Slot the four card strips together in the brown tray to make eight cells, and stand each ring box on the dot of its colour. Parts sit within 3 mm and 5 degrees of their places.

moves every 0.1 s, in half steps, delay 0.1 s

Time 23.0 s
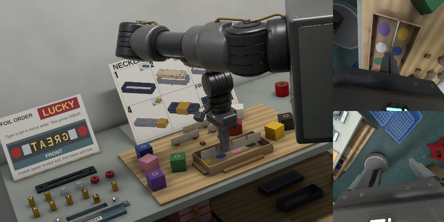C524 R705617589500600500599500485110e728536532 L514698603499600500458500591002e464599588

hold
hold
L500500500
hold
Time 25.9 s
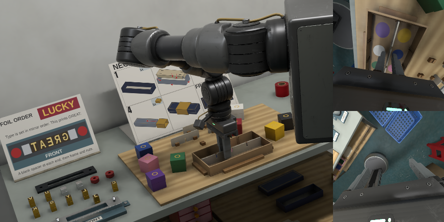C524 R705617589500600500599500485110e728536532 L514703603500600500458500591019e464603588

L500478500
L498454503
L496430507
L482430531
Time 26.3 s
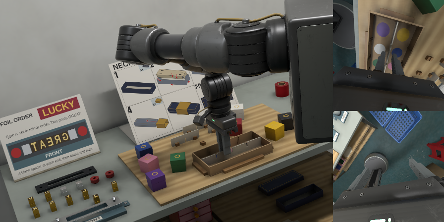C524 R705617589500600500599500485110e728536532 L514697604500600500458500591019e462598587

L461450566e489462491
L446474589
L440492597
L440502602
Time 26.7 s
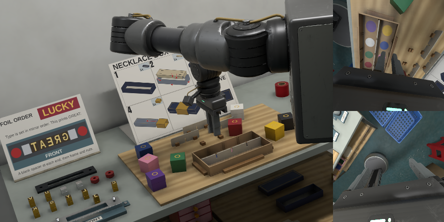C524 R705617589500600500599500485110e728536532 L505687617500600500458500591019e461593586

L440506602
L445510593503500499500
L451516581
L465520556
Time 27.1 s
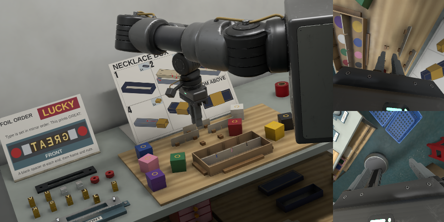C524 R705617589500600500599500485110e728536532 L495689636501600500458501591019e465594590

L480522534
L491518513
L498510503
hold
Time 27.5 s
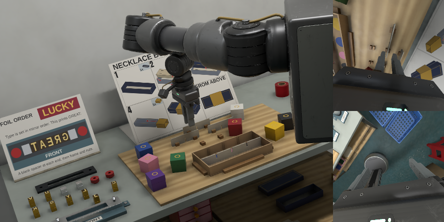C524 R705617589500600500599500485110e728536532 L490693644501600500458500591019e469596594

hold
hold
L500502500
L501510498e503496502
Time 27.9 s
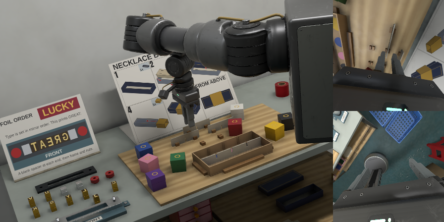C524 R705617589500600500599500485110e728536532 L490693644501600500458500591019e469596594

L503520499e507504507
L503534499
L503544499500502500500
L501538498
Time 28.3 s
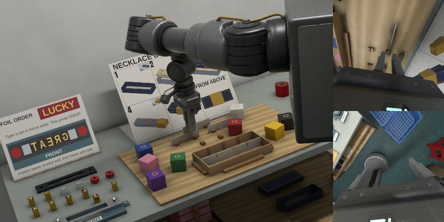C524 R705617589500600500599500485110e728536532 L490698644500600500458500591019e470598595

L501524498
L500512500
L500502500500500500500
hold
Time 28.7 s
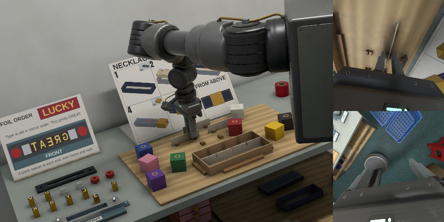C524 R705617589500600500599500485110e729536532 L490703644500600500459500591019e472601595

L500500500
L500500500500500500481
hold
hold
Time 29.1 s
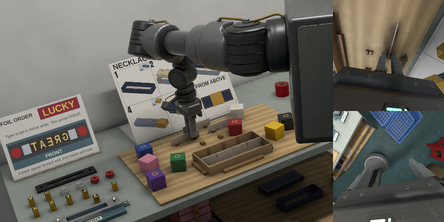C524 R705617589500600500599500485110e729536532 L490703644500600500459500591002e472601595

hold
L500498500
L500482500
L501460498
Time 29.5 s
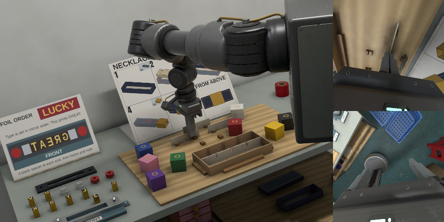C524 R705617589500600500599500485110e729536532 L490703644500600500459500591002e472601595

L502430494500504500500
L507412483500512500500
L515426459500534500500
L526458436497556501500e468466472
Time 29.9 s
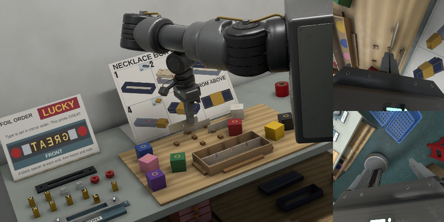C524 R705617589500600500599500485110e728536532 L492686640500600501470499595002e466592591

L531484425497568501500e473478472
L531494425500572500500e476490472
L528500425498570499500e474494473
L529500423498570499500
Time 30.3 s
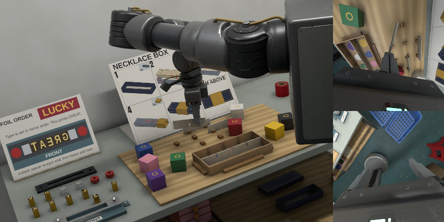C524 R705617589500600500599500485110e728536532 L498684624500600500520500598002e460589585

L531500425500570500500
L531502425500570500500
L530500426500568500500
L531504425497570501500
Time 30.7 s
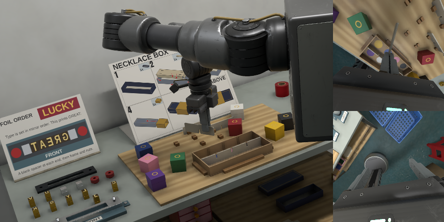C524 R705617589500600500599500485110e729535532 L504684608500600501566499575002e457589581

L529516428497566501500
L526526431498558499500
L519536453500536500500e506516506
Re498504499 L509540475500516500500e508516510
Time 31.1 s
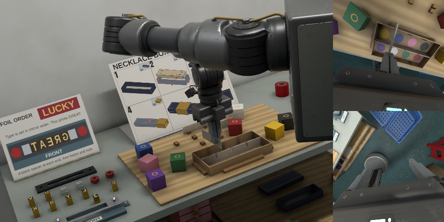C524 R705617589500600500599500485110e729535532 L509689595500600500590500543002e457593582

L503528492
L501514498
hold
hold
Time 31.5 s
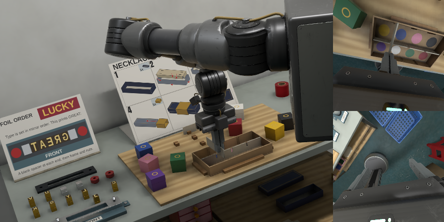C524 R705617589500600500599500485110e729536532 L510693594500600500591500542002e458594583

hold
hold
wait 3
L500502500
L502506501
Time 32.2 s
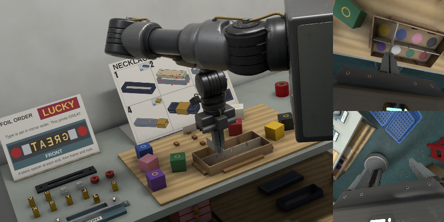C524 R705617589500600500599500485110e729536532 L510693594500600500591500542002e458594583

L502510501
L499510502
L500512500
L500512500
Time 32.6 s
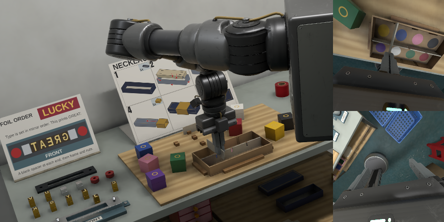C524 R705617589500600500599500485110e729536532 L510695594500600500591500542002e459595583

L500512500
L500510500
L500512500
L500512500
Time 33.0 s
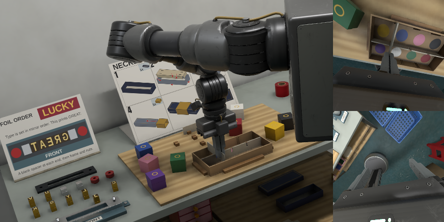C524 R705617589500600500599500485110e729536532 L510698594500600500591500542002e459597584

L500512500
L500512500
L500510500
L500510500
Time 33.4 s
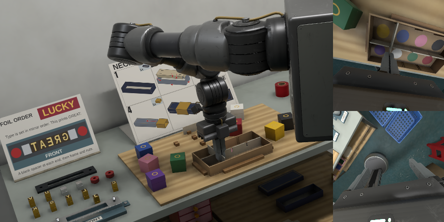C524 R705617589500600500599500485110e729536532 L510700594500600500591500542002e459599584

L500512500
L500510500
hold
hold
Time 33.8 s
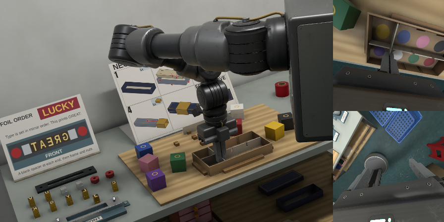C524 R705617589500600500599500485110e729536532 L510702594500600500591500542002e460600584

L500500500500500500517
hold
hold
hold
hold
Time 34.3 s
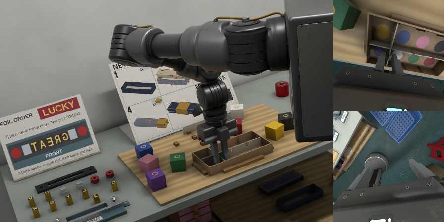C524 R705617589500600500599500485110e729536532 L510702594500600500591500542019e460600584

L500486500
L500468500
L503444514501492498500
L506426530500482500500
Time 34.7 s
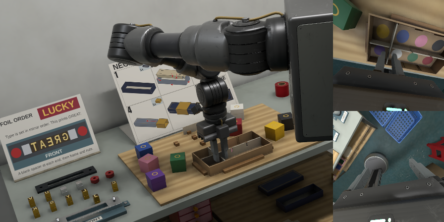C524 R705617589500600500599500485110e729536532 L510698594500600500591500543019e459596583

Re498500499 L510436554500462500500e515456517
L514466577500444500500
L516490592500432500500
L517500598499430502500
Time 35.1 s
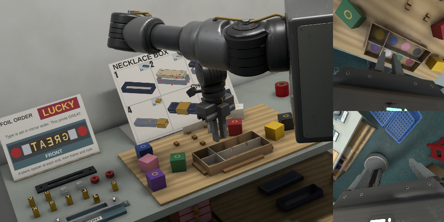C524 R705617589500600500599500485110e729536532 L513687607500600500573500568019e463590588

L516502595500432500500
L516502595500432500500
L516502592500432500500e547500541
L517502593500432500500
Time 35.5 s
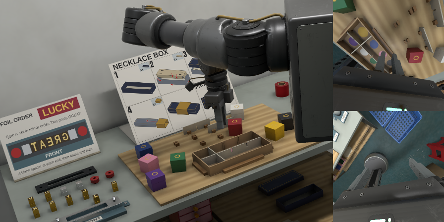C524 R705617589500600500599500485110e729536532 L516688627500600499530501595019e474591597

L516502595502432501500
L516504592502432501500
L515508589502436501500
L514512584502444501500
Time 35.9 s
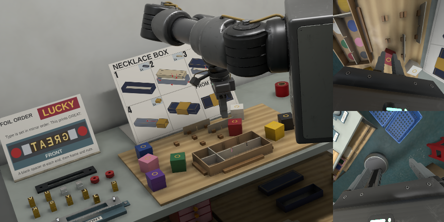C524 R705617589500600500599500485110e728536532 L520688647500600499481501598019e487594606

L511518563502462501500
L506524538503482499500
L501518517
L497506505500500500500
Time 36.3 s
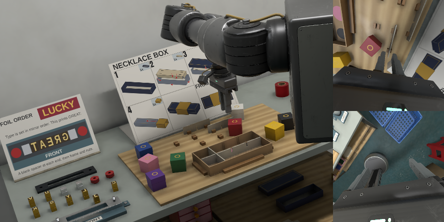C524 R705617589500600500599500485110e728536532 L522693659500600500458500591019e496598610

hold
hold
L501500498
hold
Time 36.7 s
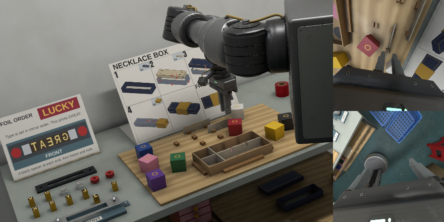C524 R705617589500600500599500485110e728536532 L522693659500600500458500591019e496598610

hold
L500510500
L501522498
L501536498
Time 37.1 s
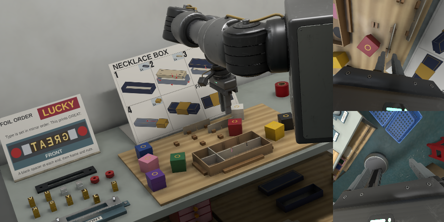C524 R705617589500600500599500485110e728536532 L522694659500600500458500591019e496600610

L500544500
L500538500
L500526500
L501512498
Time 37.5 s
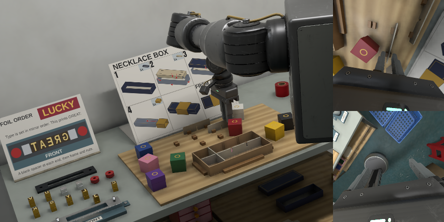C524 R705617589500600500599500485110e728536532 L522701659500600500458500591019e498604610

hold
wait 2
L500500500500500500481
hold
hold
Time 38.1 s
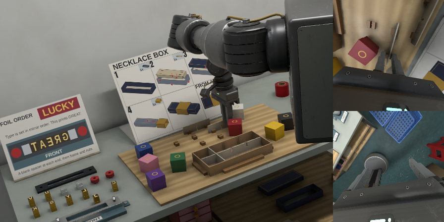C524 R705617589500600500599500485110e728536532 L522703659500600500458500591019e499605610

hold
hold
hold
L500496500
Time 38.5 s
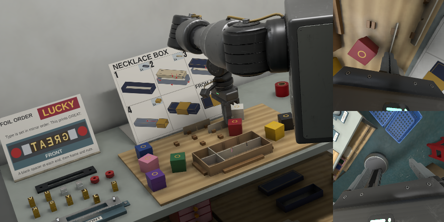C524 R705617589500600500599500485110e728536532 L522703659500600500458500591002e499605610

L500482500e497482501
L501460498
L502428494500504500500
L502410482500512500500
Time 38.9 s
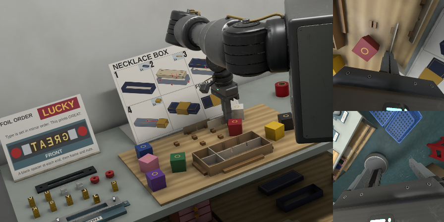C524 R705617589500600500599500485110e728536532 L522695658500600500459500591002e496599610

L510426456500534500500
L517458432500558500500
L519482421500568500500e459472478
L518494418498570499500
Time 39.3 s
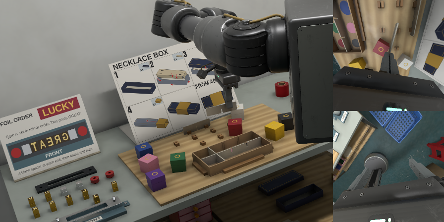C524 R705617589500600500599500485110e728536532 L525684646500600501494499600002e487590606

L520500420498572499500
L520500420499572502500
L520500420499570502500
L520500420498570499500
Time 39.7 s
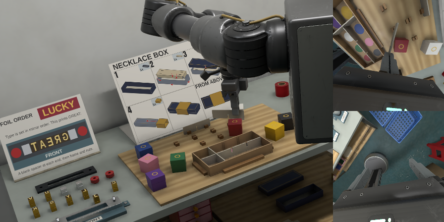C524 R705617589500600500599500485110e728536532 L529684631500600501538499592002e482589603

L520502420498570499500e490494493
L520504420500570500500e497494498
L518514423500566500500e502504501
L518526430498558499500
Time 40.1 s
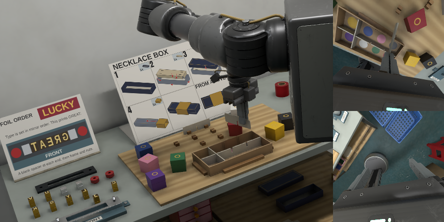C524 R705617589500600500599500485110e729536532 L533685612500600501582500557002e480588602

L512536450498536499500
L507540476500514500500
L501530491500504500500
L501514498
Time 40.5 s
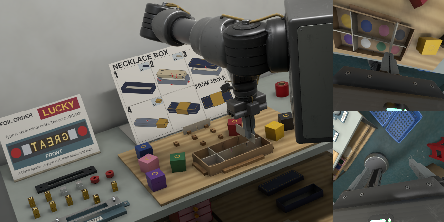C524 R705617589500600500599500485110e729536532 L535692605500600500591500542002e481593603

hold
hold
hold
hold
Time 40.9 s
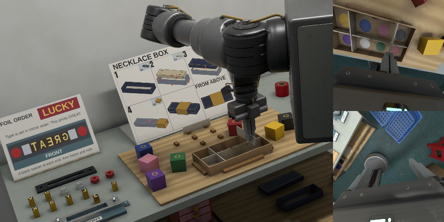C524 R705617589500600500599500485110e729536532 L535693605500600500591500542002e482594603

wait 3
L498502499
L499506497
L501510498
L500512500
L500512500
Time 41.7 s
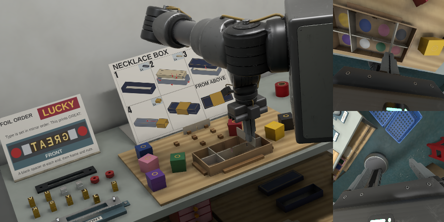C524 R705617589500600500599500485110e729536532 L535694605500600500591500542002e482595603

L500512500
L500512500
L500510500
L500510500
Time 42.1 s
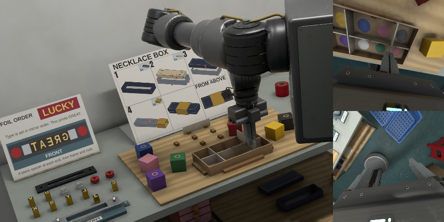C524 R705617589500600500599500485110e729536532 L535697605500600500591500542002e482597603

L500512500
L500512500
L500512500
L500512500
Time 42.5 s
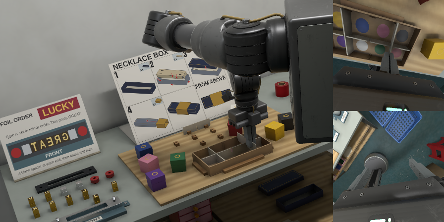C524 R705617589500600500599500485110e729536532 L535699605500600500591500542002e482599603

L500512500
L500510500
L500510500
hold
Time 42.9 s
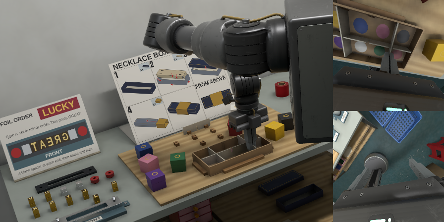C524 R705617589500600500599500485110e729536532 L535702605500600500591500542002e483601603

hold
L500500500500500500517
hold
hold
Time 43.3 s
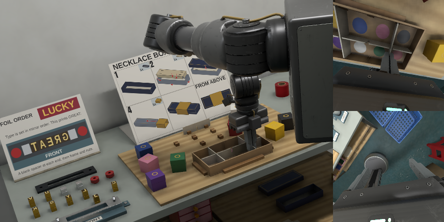C524 R705617589500600500599500485110e729536532 L535702605500600500591500542013e483601603

hold
hold
L500490500
L500472500
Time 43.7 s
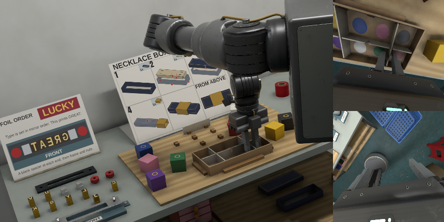C524 R705617589500600500599500485110e729536532 L535702605500600500591500542019e483601603

L494448508500494500500e492460497
L486426522500484500500e486442493
L473432544500466500500
L460460567500448500500
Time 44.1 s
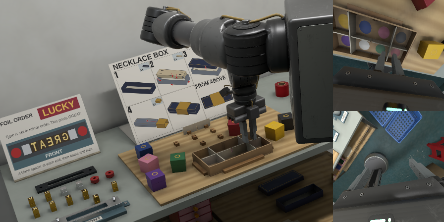C524 R705617589500600500599500485110e728536532 L533690609500600500587499549019e479591601

L452486579500436500500
L449498584500432500500
L449502584500430500500
L449502584500430500500
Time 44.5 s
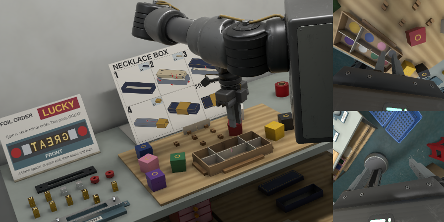C524 R705617589500600500599500485110e729536532 L523687625500600500555500583019e476591599

L450502582500432500500e510500507
L451502585500432500500
L452502583502432501500
L451504585502432501500
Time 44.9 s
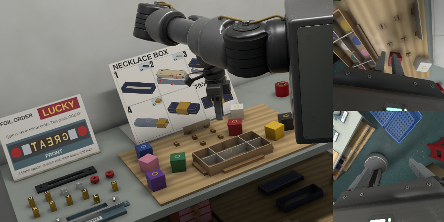C524 R705617589500600500599500485110e728536532 L513688643501600500508500600019e479592601

L451508581501436503500
L455512576501442503500
L465518561502458501500
L478522541502478501500
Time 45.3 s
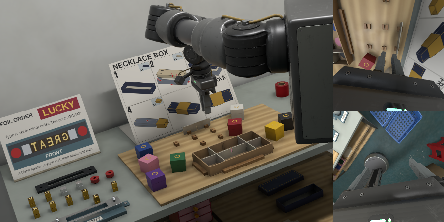C524 R705617589500600500599500485110e728536532 L503690659500600500464500593019e488597606

L488518518
L497510505500498500500
L500502500
hold
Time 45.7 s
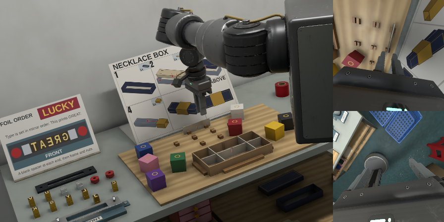C524 R705617589500600500599500485110e728536532 L501693663500600500458500591019e492599608

hold
hold
L498510499
L499522497
L499538497500502500500
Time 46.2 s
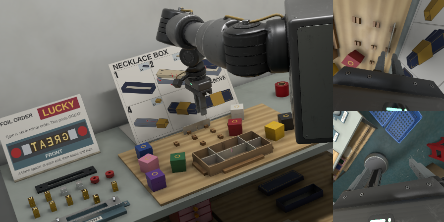C524 R705617589500600500599500485110e728536532 L501693663500600500458500591019e492599608

L501544498
L501538498
L501526498
L500512500
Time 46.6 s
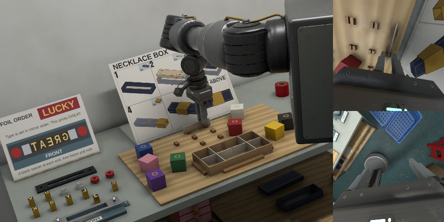C524 R705617589500600500599500485110e728536532 L501702663500600500459501591019e494606608

hold
hold
hold
L500500500502500501481
hold
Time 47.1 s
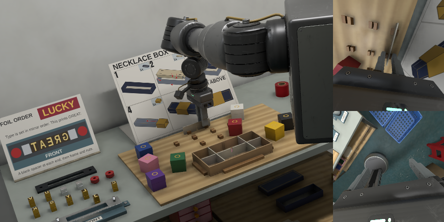C524 R705617589500600500599500485110e728536532 L501703663500600500459500591019e494606608

L500498500500500500500
hold
L500500500
hold
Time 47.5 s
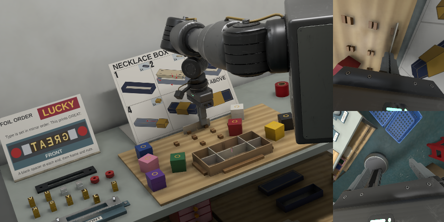C524 R705617589500600500599500485110e728536532 L501703663500600500459500591002e494606608

L500490500
L500472500
L501446496500502500500
L504416491500504500500e469438489
